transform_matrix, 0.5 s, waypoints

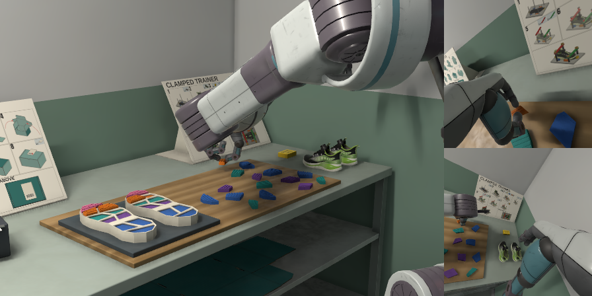R 651 -184 333, 0 0 -100, 100 0 0, 119, tips 21 -14 152, 30 130 154, 6 130 155. L 841 161 47, 0 0 -100, -48 -88 0, 4, tips 24 -39 134, 27 -74 136, 9 -54 85. Base. Camera -872 719 539, 92 -30 -24, -31 -95 0
right matrix: 0.000 1.000 0.002 0.651 1.000 0.000 0.001 -0.184 0.001 0.002 -1.000 0.333; gripper: 0.119; thumb: 0.021 -0.014 0.152; index: 0.030 0.130 0.154; middle: 0.006 0.130 0.155
left matrix: 0.875 -0.484 0.001 0.841 -0.484 -0.875 0.003 0.161 0.000 -0.003 -1.000 0.047; gripper: 0.004; thumb: 0.024 -0.039 0.134; index: 0.027 -0.074 0.136; middle: 0.009 -0.054 0.085
base: 0.000 0.000 0.000

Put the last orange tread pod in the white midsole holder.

right matrix: 0.000 1.000 0.001 0.651 1.000 0.000 0.000 -0.183 0.000 0.001 -1.000 0.333
left matrix: 0.314 -0.949 -0.007 0.787 -0.949 -0.314 -0.003 0.221 0.000 0.008 -1.000 0.047; gripper: 0.000; thumb: 0.025 -0.046 0.131; index: 0.028 -0.068 0.133; middle: 0.009 -0.055 0.080
